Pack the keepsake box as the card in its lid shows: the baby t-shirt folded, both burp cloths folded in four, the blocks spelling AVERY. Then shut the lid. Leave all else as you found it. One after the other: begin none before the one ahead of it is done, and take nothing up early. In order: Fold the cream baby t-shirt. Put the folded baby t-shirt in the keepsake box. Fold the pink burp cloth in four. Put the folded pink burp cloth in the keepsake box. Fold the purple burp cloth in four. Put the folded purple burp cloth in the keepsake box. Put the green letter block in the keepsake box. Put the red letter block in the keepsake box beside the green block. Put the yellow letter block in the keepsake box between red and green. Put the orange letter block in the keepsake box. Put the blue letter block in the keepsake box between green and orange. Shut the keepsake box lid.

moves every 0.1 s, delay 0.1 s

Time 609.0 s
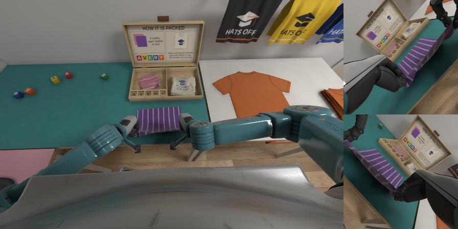C561 R514636309500600500481500598000t515541626i522551626m505552627e592581290 L460635305500600500491500400000t515457622i520444625m504446623e399597238 E497561

R498497522 L499499519500499500500
R498497522500499501500e500490508 L498500519500499500500e503500514
R498498521500499501500 L498500518500499500500e502499513
R499501520500499500500 L498501518500499500500e503500512
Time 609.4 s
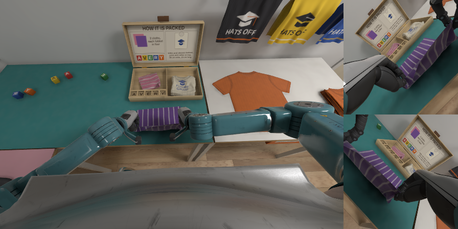C561 R513635317500600500480500598000t515541626i522551626m505552627e591578293 L459635312500600499492499400000t515457622i520444625m504446623e400597242 E497561

R499502519 L499503517501499500500e504501510
R499502518501499500500 L499504517501499500500
R498503518 L498504516500499500500
R498504518500499500500 L498504516
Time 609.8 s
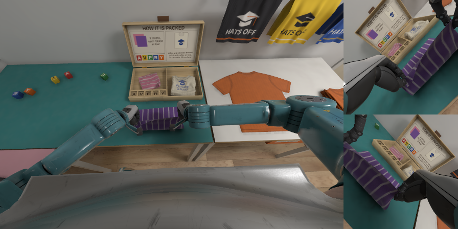C561 R512636325500600500479500598000t515541626i522551626m505552627e590576295 L459636319500600500494500400000t515457622i520444625m504446623e402597247 E497561

R498506517500499500500 L499506516500499500500
R499507516 L499508515
R499508516500499500500 L499509514
R499509516 L499509514501499500500
